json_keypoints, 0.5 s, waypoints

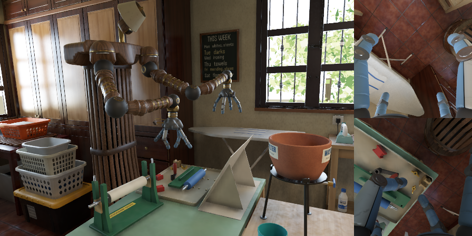R 489 -111 161, -1 -11 -99, 18 98 -11, 44, tips 0 -32 179, 146 0 157, 0 32 179, -144 0 160. L 607 565 298, 0 0 -100, 4 -100 0, 195, tips 0 110 179, 110 0 179, 0 -110 179, -110 0 179. Base. Camera 1314 -1426 596, -50 85 -17, 86 51 -4
{"right": {"points": [489.6, -98.3, 280.2, 482.9, -142.2, 164.3, 494.5, -79.9, 157.5], "thumb": [0.0, -31.8, 178.6], "index": [146.1, 0.2, 157.5], "middle": [-0.5, 31.6, 178.8], "ring": [-143.8, 0.1, 159.6]}, "left": {"points": [607.2, 565.5, 418.4, 611.9, 457.8, 298.5, 602.7, 673.0, 298.3], "thumb": [0.0, 109.7, 178.8], "index": [109.8, 0.0, 178.8], "middle": [0.0, -109.8, 178.8], "ring": [-109.8, 0.0, 178.8]}, "base": [0.0, 0.0, 0.000]}

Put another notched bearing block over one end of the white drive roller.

{"right": {"points": [492.2, -47.4, 210.2, 490.2, -92.5, 94.5, 493.0, -28.8, 87.4], "thumb": [0.0, -31.9, 178.6], "index": [146.4, 0.2, 157.0], "middle": [-0.4, 31.9, 179.0], "ring": [-147.0, 0.1, 156.4]}, "left": {"points": [607.3, 566.3, 418.1, 612.0, 458.5, 298.3, 602.9, 673.7, 297.9]}, "base": [0.0, 0.1, 0.000]}
